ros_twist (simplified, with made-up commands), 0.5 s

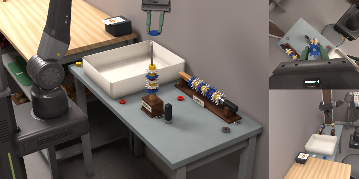R 489 -125 357, -33 -33 -89, -71 70 0, 36. Base. Camera -380 -1478 979, 43 76 -49, 86 -51 -4

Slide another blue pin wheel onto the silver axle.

twist: {linear: {x: -0.062, y: -0.059, z: -0.018}, angular: {x: -0.01, y: 0.00, z: 0.25}}
gripper: {position: 0.027}
cmd_vel: {linear: {x: 0.000, y: 0.000}, angular: {z: 0.000}}
